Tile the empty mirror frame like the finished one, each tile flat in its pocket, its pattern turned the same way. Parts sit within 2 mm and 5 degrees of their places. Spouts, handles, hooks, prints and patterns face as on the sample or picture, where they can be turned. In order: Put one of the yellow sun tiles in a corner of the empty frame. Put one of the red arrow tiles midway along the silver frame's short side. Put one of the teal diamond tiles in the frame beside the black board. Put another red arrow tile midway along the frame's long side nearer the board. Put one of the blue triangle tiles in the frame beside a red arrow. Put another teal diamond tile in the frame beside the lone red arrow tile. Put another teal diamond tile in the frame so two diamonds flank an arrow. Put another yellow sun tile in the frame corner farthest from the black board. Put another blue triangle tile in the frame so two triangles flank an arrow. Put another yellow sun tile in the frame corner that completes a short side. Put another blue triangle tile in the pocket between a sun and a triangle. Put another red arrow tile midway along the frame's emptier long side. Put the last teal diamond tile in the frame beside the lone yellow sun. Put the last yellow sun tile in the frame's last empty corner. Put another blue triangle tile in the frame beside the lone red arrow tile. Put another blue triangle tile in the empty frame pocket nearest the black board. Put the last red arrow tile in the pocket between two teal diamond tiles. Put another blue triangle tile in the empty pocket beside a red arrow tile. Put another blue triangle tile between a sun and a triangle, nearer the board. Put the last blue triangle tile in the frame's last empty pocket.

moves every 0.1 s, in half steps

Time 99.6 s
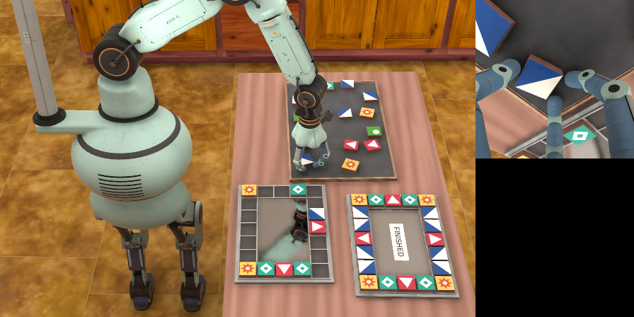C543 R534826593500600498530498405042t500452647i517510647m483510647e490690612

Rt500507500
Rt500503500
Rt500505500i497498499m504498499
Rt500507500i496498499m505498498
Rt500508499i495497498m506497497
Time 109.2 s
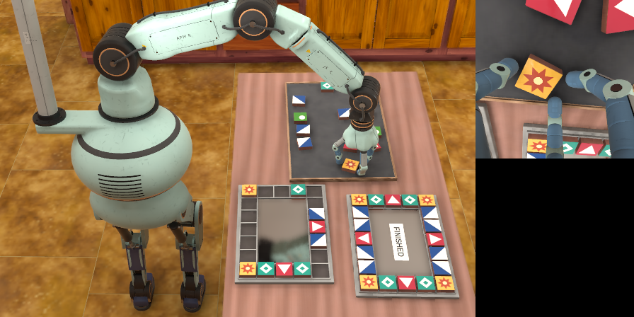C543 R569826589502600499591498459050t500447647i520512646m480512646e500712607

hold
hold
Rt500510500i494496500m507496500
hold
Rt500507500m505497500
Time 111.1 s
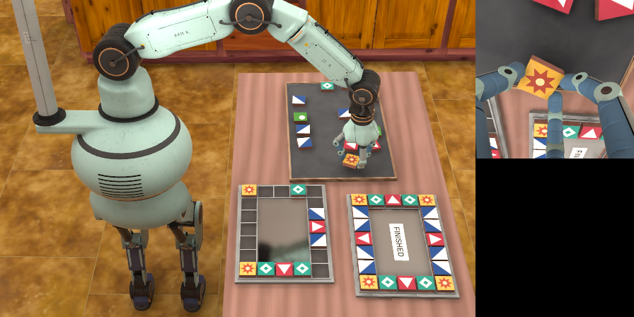C543 R568819586502600499589498454033t500456646i513507647m488508647e498707606

R478474436500528500500
R471480419500530500500
R466484410498530501500
R464488404498532501500
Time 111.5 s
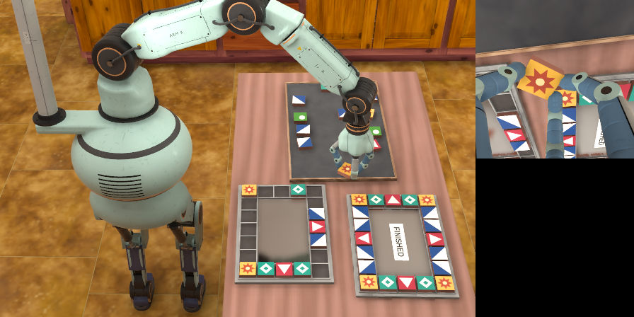C543 R562814569502600499577498436033t500456646i513507647m488508647e495702598

R464492404501532502500
R464496404501530502500
R464498404500530500500
R465498406498530501500
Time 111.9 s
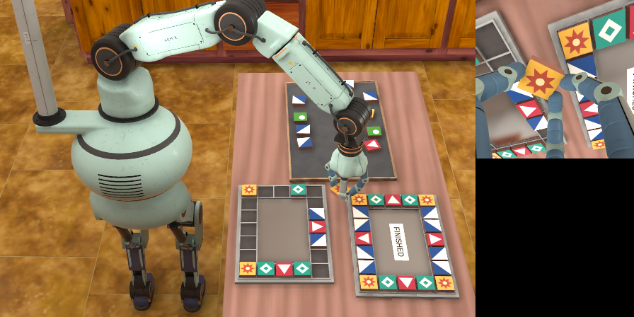C543 R554813548501600499560498420033t500456646i513507647m488508647e491702586

R464500404498532501500
R464504404500532500500
R464506404500530500500
R465508406498530501500
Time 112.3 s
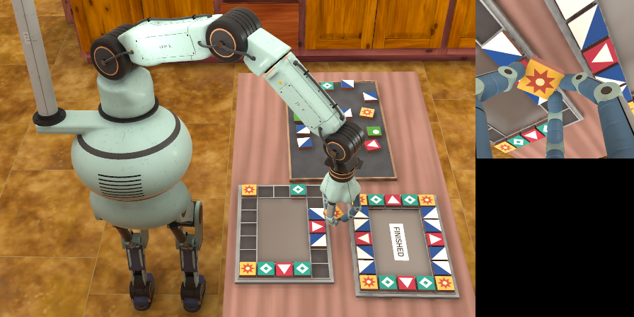C543 R546814527501600499539499408033t500456646i513507647m488508647e487706574

R464510404498530501500
R464514404500530500500
R466518408500532500500
R470520423498532501500
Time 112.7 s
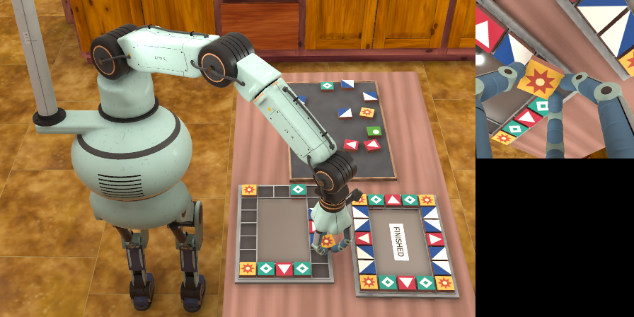C543 R539817507500600499517499401033t500456646i513507647m488508647e482715561

R476522438498530499500
R484522459498524499500
R491520476498516501500
R497512488500508500500
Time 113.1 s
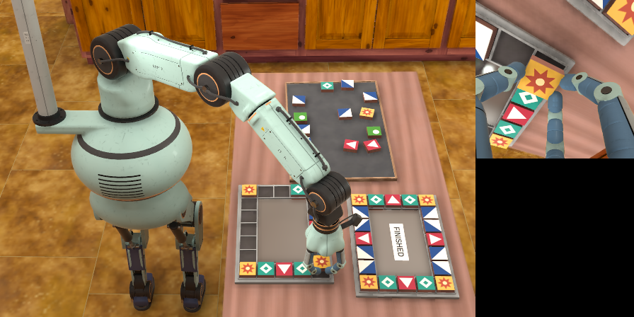C543 R535821497500600498498498400033t500456646i513507647m488508647e480722556

hold
hold
hold
R498508501498502501500
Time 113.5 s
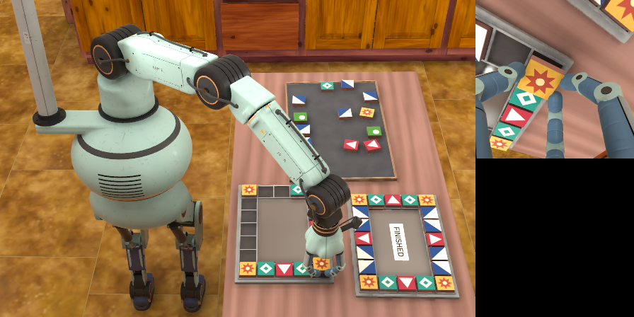C543 R535822497500600498497498400033t500456646i513507647m488508647e480723555

R496518499500504500500
R498518501
R500514500
R500508500
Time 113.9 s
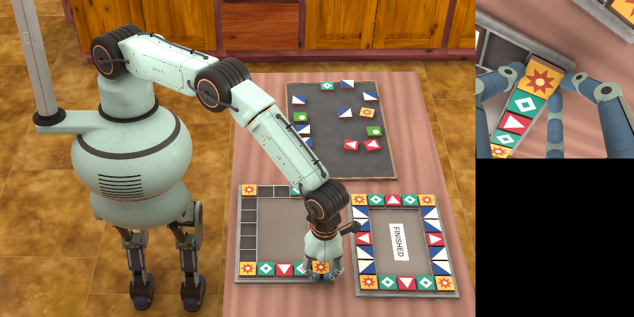C543 R534826497500600498495498400033t500456646i513507647m488508647e480725555

R500506500
hold
hold
hold
Rt500488500i509505500m491505500
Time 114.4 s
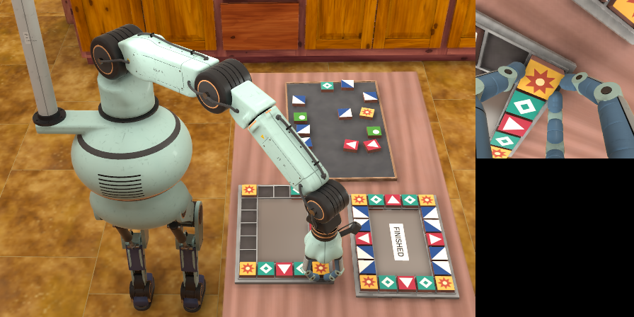C543 R534826497500600498495498400033t500456646i513507647m488508647e480726555

Rt500481499i508504499m492504499
Rt500477498i508505499m492505499
Rt500496500i504503500m495503500
Rt500508501i501501501m499501501
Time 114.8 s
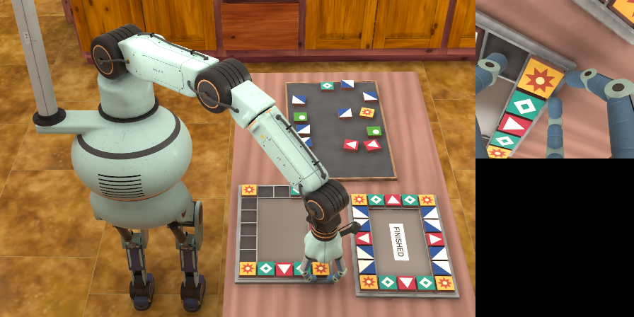C543 R534826497500600498495498400059t500436645i521512646m480512646e480725555

Rt500511501i499500501m500499501
Rm501499501
Rt500503500i499499500m501499500
hold
hold
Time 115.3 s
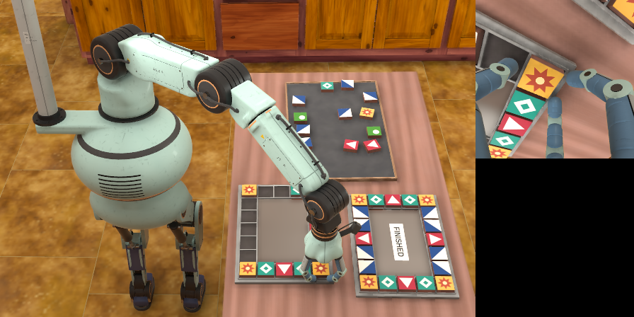C543 R534826497500600498495498400050t500447647i520512646m480512647e480725555

R500486500
R501472502
R501466512
R505464526
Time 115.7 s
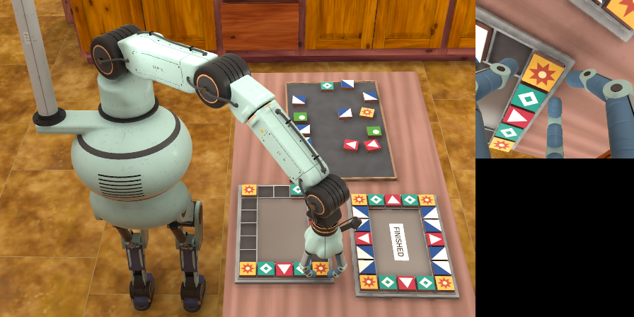C543 R534821498500600498495498400050t500448647i520511646m480512647e480721556

R511466547
R516470570
R521474588500498500500
R523478597
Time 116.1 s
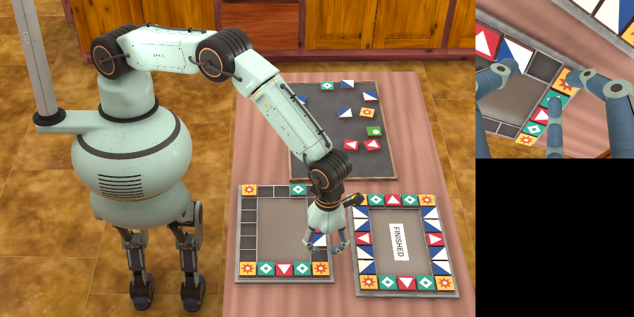C543 R538815512500600498496498400050t500448647i520511646m480512647e482708565

R523484602
R524488606501498502500
R524490606
R523492604
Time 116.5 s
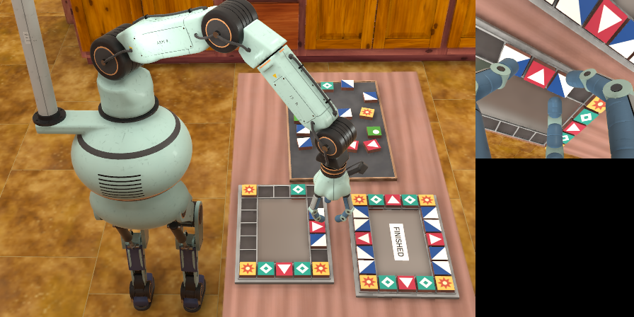C543 R543812534500600497497497400050t500448647i520511646m480512647e486699578

R523494604
R523494604502498499500
R524496606
R523498604
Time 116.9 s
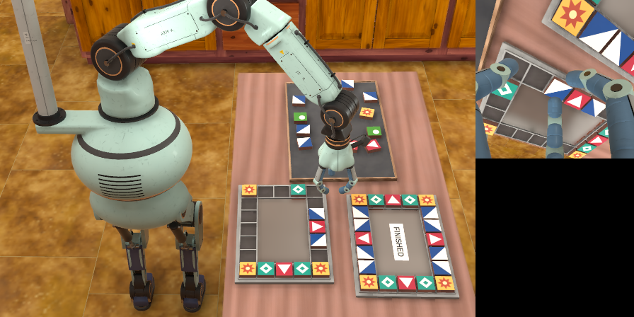C543 R548810557500600497498497400050t500448647i520511646m480512647e488693592

R523498604
R523500604
R525502603500498500500
R525502603
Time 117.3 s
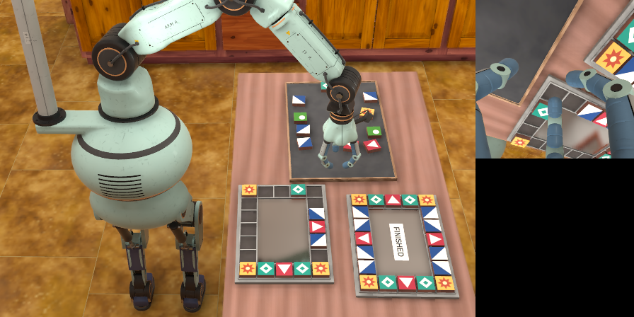C543 R553810580500600497499497400050t500448647i520511646m480512647e490692605

R523502604502498499500
R523504604
R523506604
R523506604
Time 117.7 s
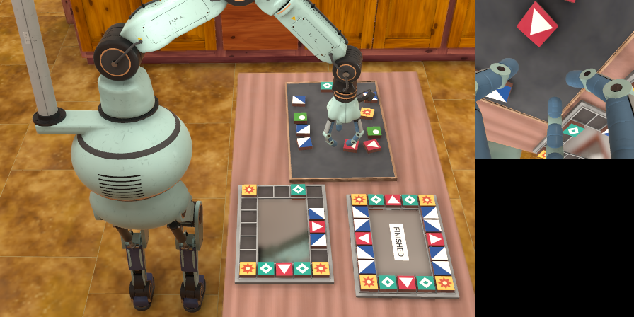C543 R558811603500600498499498400050t500448647i520511646m480512647e492693617

R523508604500498500500
R523510604
R523514604502498499500
R522514600
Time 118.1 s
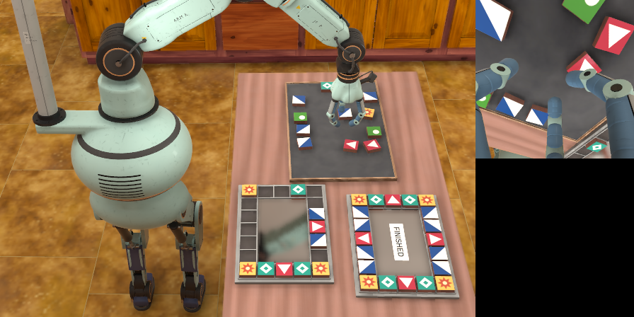C543 R564813626500600497501497400050t500448647i520511646m480512647e494698629

R520516584
R515518568
R509520547500498500500
R506518529
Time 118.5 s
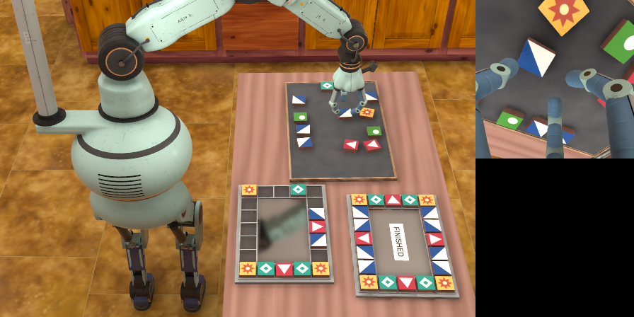C543 R567817641500600497501497400050t500448647i520511646m480512647e496705637

R504512513
hold
hold
hold
hold
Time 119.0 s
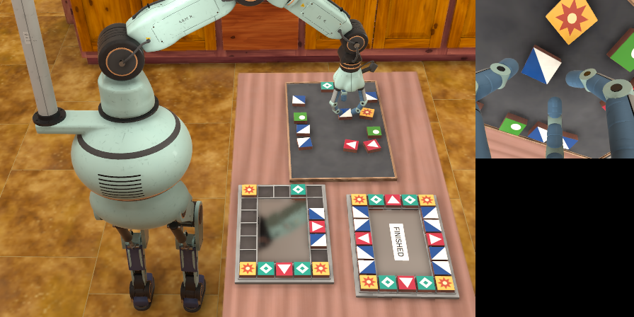C543 R567819643500600498502498400050t500448647i520511646m480512647e496706638

R502514499
R502526501
R502530501
R500526500
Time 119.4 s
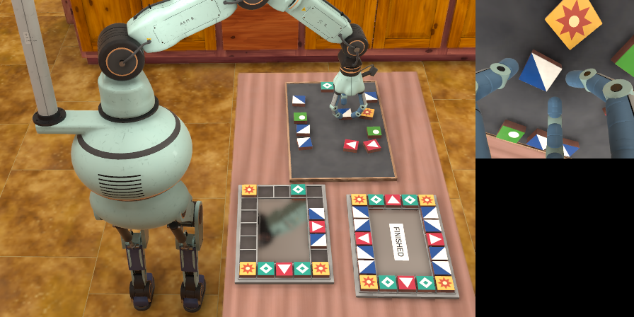C543 R568823643500600498502498400050t500448647i520511646m480512647e497710638

R500520500
R500514500
hold
hold
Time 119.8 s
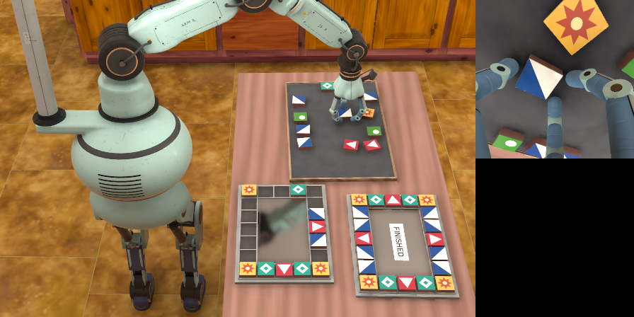C543 R568826643500600498502498400050t500448647i520511646m480512647e498712638

hold
Rt500509500i493496500m507496500
hold
Rm505497500
Rt500504500
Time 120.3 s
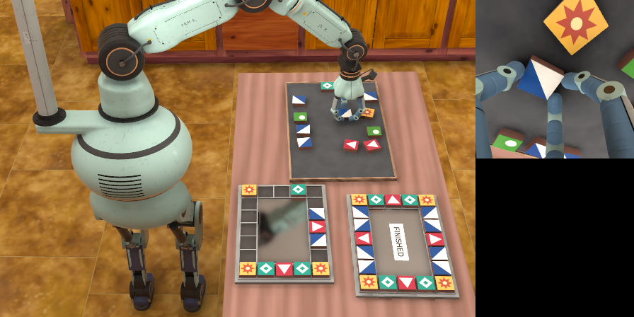C543 R568826643500600498502498400037t500455647i514509647m486509647e498712638

Rt500505500i497498500m502498500
Rt500507499i496497499m503497499
Rt500508499i496496499
Rt500509499i496495498m504496498
Ri497494497m504495497
Rt500509498i498494496
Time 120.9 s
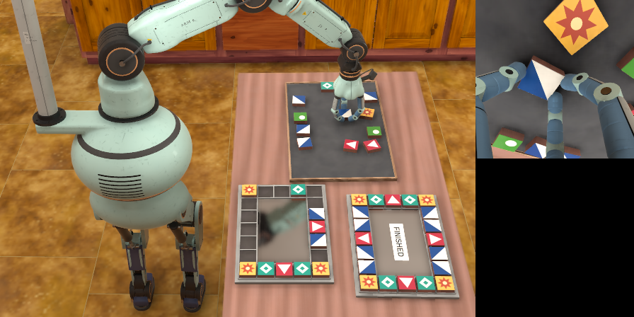C543 R568826643500600498502498400034t500457647i513509647m487508647e498712638

hold
hold
R500484500
R499470498
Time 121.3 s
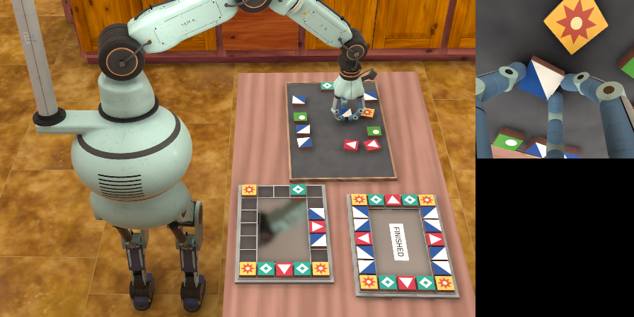C543 R568825643500600498502498400033t500457647i513508646m488508646e498711638

R496464487500494500500
R492468471500486500500
R490472451500478500500
R484476430501472502500
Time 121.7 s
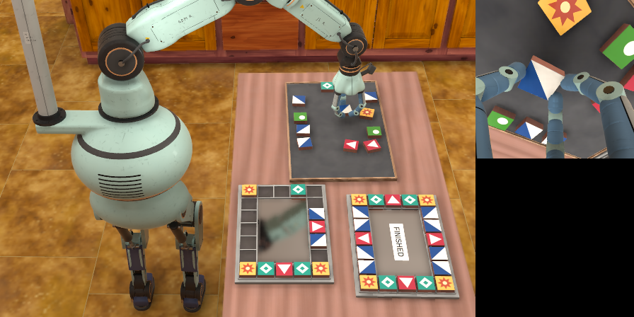C543 R567818637501600498511498401033t500457647i513508646m488508646e496704635

R482482414501470502500
R479484404500470500500
R478488400500470500500
R478490400500470500500
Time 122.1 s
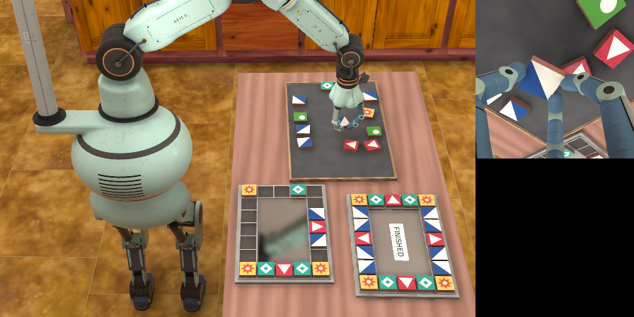C543 R563815619501600498531498405033t500457647i513508646m488508646e494697624

R478494400498470501500
R477496398498468501500
R478496400500468500500
R477498398500468500500
